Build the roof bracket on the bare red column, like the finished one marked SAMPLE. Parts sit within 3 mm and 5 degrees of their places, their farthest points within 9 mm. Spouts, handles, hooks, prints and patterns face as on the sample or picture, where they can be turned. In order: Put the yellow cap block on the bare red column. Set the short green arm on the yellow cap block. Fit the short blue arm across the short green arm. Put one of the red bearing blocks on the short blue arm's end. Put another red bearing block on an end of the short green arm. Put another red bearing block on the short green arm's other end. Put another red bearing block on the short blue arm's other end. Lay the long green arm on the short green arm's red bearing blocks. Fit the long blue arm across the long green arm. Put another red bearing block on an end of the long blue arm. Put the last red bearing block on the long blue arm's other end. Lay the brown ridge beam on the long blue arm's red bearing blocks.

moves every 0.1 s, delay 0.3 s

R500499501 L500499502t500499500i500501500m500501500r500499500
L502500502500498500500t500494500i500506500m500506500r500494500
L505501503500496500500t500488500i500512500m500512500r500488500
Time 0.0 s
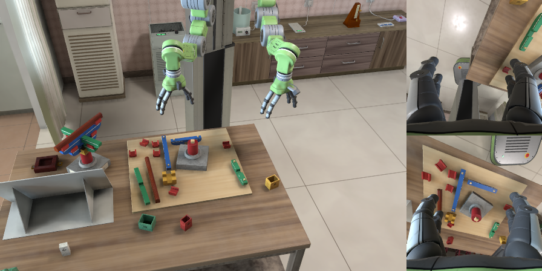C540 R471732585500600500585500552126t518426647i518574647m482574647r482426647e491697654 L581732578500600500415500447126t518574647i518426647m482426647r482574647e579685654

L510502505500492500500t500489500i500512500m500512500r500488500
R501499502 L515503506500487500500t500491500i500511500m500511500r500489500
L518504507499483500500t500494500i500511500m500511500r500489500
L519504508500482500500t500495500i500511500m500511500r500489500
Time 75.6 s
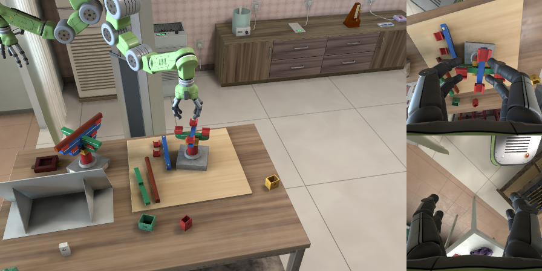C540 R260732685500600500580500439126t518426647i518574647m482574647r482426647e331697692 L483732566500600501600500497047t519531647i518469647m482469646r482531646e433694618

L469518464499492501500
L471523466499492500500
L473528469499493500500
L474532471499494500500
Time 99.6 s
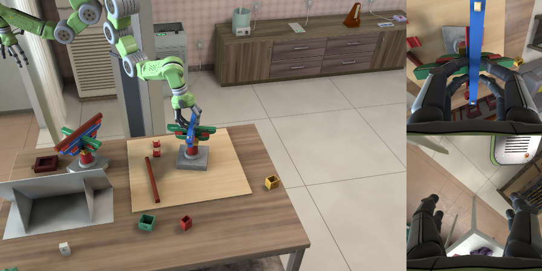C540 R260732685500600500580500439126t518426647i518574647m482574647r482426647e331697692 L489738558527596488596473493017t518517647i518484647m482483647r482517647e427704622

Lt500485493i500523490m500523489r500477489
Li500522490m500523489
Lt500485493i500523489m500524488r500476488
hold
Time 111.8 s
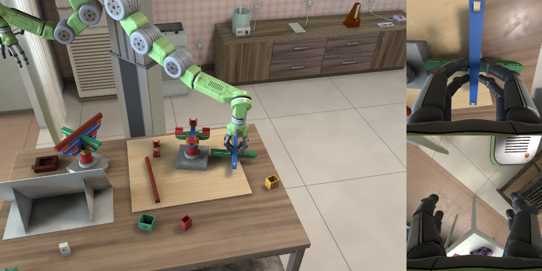C540 R260732685500600500580500439126t518426647i518574647m482574647r482426647e331697692 L535774559496600498600504491013t518515646i518486646m482486646r482514646e475690599

Li501525487m501526487r501475488
L499499501i501525487m501526486r501475488
Li501525487m501526487r501475488
Lt499483492i501525487m501526487r502475488
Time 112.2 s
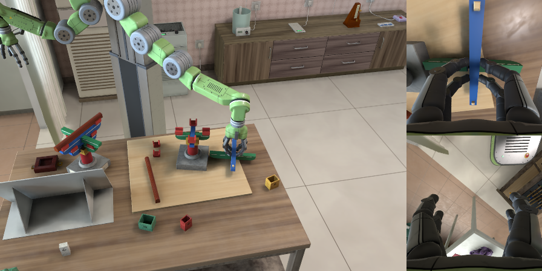C540 R260732685500600500580500439126t518426647i518574647m482574647r482426647e331697692 L535776559496600498600504491013t518515646i518486646m482486646r482514646e474691599

Li501525487m501526487r502475488
Li502525487m502526487r502475488
Lt500483492i501525487m501526486r502475488
Li501525487m501527486r501475488
L499498501i501525487m501527486r501475488
Li501525487m501527487r501475488
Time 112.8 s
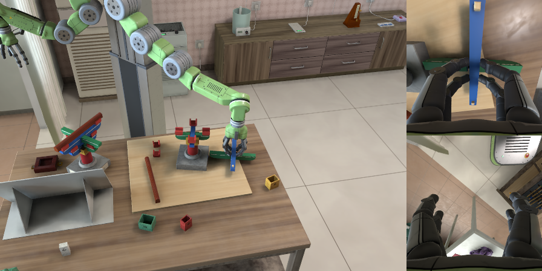C540 R260732685500600500580500439126t518426647i518574647m482574647r482426647e331697692 L535776559496600498600504491013t517515646i518486646m482486646r482514646e474691599

Li501525487m501526487r501475488
Li501525487m501526487r501475488
L498500500500500499500i501525487m501527486r501475488
L497501501500500498500i501525487m501527486r501475488
L496502501500500497500i501525487m501527486r501475488
L495503501499500497500i501525487m501526486r501475488
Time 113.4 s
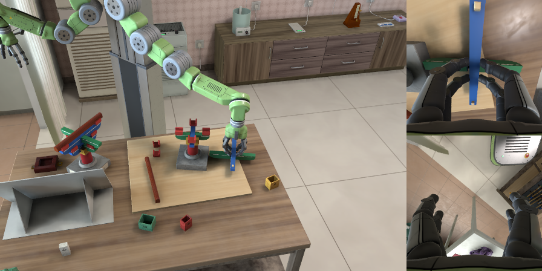C540 R260732685500600500580500439126t518426647i518574647m482574647r482426647e331697692 L534776559496600498600504491013t518515646i518486646m482486646r482514646e474691599

L496503501499500496500i501525487m501526486r501475488
L497502501500500496500i501525487m501526486r501475488
L497501501500500497500i501525487m501527487r501475488
L497501501i501525487m501527487r501474488
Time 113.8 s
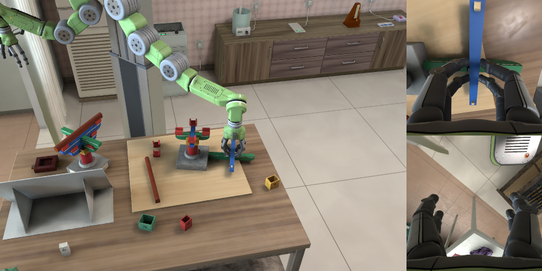C540 R260732685500600500580500439126t518426647i518574647m482574647r482426647e331697692 L533777559500600498600500491013t518515646i518486646m482486646r482514646e470695600

L496501501i501525487m501527487r501474488
L496501501500500500500i501525487m501527486r501474488
L495501502
L494501502500500500500
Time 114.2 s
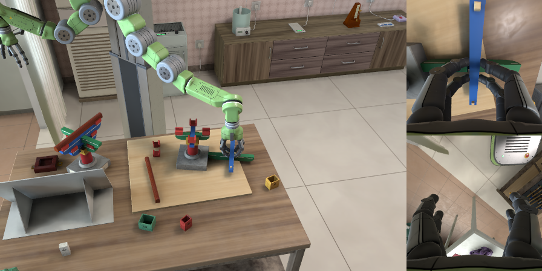C540 R260732685500600500580500439126t518426647i518574647m482574647r482426647e331697692 L533778559504600498600496491013t518515646i518486646m482486646r482514646e467698602

hold
hold
hold
hold
